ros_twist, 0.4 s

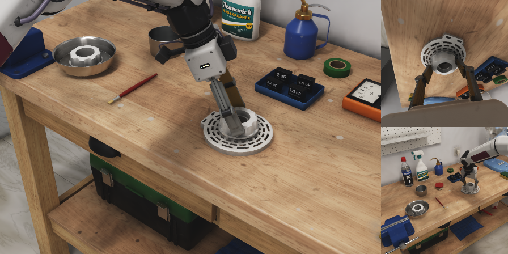R 737 -26 48, 23 -34 -91, 83 56 0, 74. Camera -15 -525 685, 62 51 -60, 63 -78 0

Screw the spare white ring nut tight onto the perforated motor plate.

twist: {linear: {x: 0.005, y: 0.001, z: 0.016}, angular: {x: 0.00, y: 0.00, z: -0.06}}
gripper: {position: 0.085}
